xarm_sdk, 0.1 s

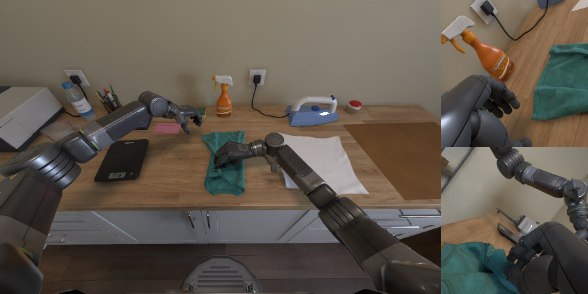R 449 3 951, -9 66 -75, -10 74 67, 0, tips 17 44 122, 22 59 126, 4 56 125, -13 51 122, -27 53 109. L 617 117 1001, 10 -10 -99, -75 65 -14, 44, tips 15 -17 125, 21 -76 125, 4 -76 125, -12 -77 122, -28 -79 109. Base. Head 0 48. Camera 72 0 1480, 67 0 -74, 0 -100 0
right.set_servo_cartesian([448.5, 3.1, 950.9, 138.2, -0.2, -172.3])
right.set_gripper_position(0)
right.move_thumb(17.1, 44.0, 122.2)
right.move_index(21.8, 58.7, 125.8)
right.move_middle(3.6, 55.7, 125.2)
right.move_ring(-12.7, 50.6, 121.9)
right.move_little(-27.2, 52.9, 109.2)
left.set_servo_cartesian([616.5, 117.3, 1001.4, -171.7, -0.5, -131.2])
left.set_gripper_position(388)
left.move_thumb(15.1, -17.4, 124.6)
left.move_index(20.9, -76.3, 125.4)
left.move_middle(4.1, -76.2, 125.4)
left.move_ring(-12.3, -77.0, 121.8)
left.move_little(-28.0, -78.8, 109.5)
base.move(0.0, 0.0, 0.0)
head.move(-0.1, 47.9)

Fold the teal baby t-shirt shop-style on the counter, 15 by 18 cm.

right.set_servo_cartesian([448.6, 3.0, 949.4, 138.2, -0.2, -172.2])
right.move_thumb(17.0, 57.5, 116.7)
right.move_index(20.6, 45.9, 120.7)
right.move_middle(4.5, 50.3, 122.7)
right.move_ring(-12.7, 50.5, 121.9)
right.move_little(-27.1, 52.9, 109.2)
left.set_servo_cartesian([618.3, 122.9, 1002.0, -171.8, -0.4, -130.4])
left.set_gripper_position(385)
left.move_thumb(15.2, -18.0, 124.7)
left.move_index(20.9, -75.9, 125.4)
left.move_middle(4.1, -75.5, 125.4)
left.move_ring(-12.3, -76.5, 121.8)
left.move_little(-28.0, -78.5, 109.5)
base.move(0.0, -0.1, 0.0)
head.move(-0.3, 47.8)
